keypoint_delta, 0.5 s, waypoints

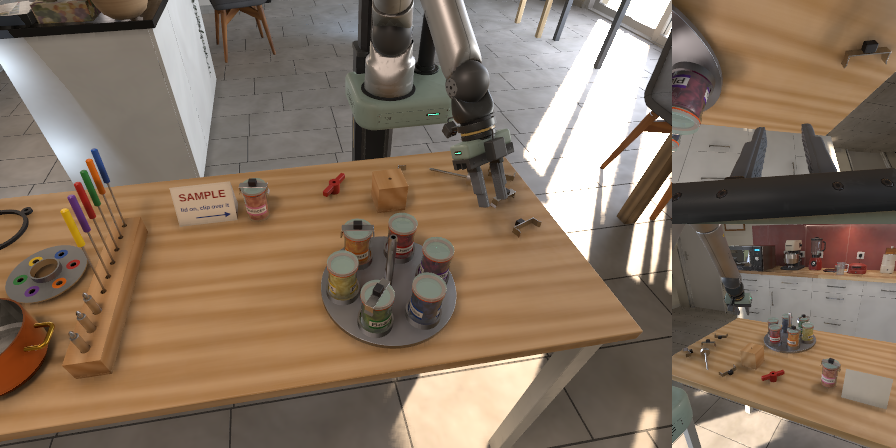R 298 519 600, 28 83 -49, 87 0 49, 37. Base. Camera 667, -1 70 71, 100 2 0

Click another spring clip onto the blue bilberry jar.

R610607584500500500500500500 B500500500
